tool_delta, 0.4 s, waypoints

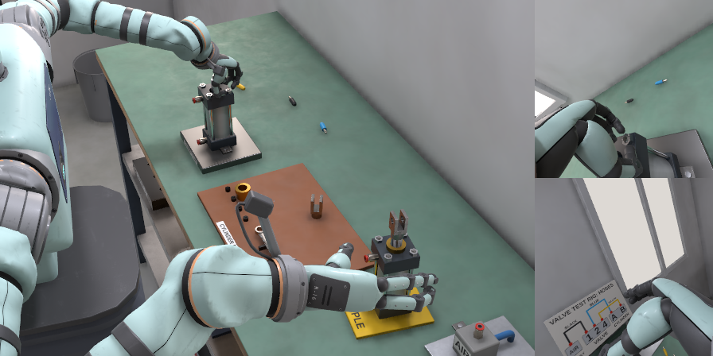R 112 575 566, 56 39 73, 80 -4 -59, 81, tips 13 -10 103, 18 89 104, 3 90 105. L -114 904 1453, 0 100 0, -59 0 -81, 11, tips 14 -23 90, 14 -57 92, 5 -36 62. Base. Camera 1066, -2 62 78, 100 3 0

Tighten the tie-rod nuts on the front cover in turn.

R500500500 L500500500500500477501t500501500i500500500m500500500
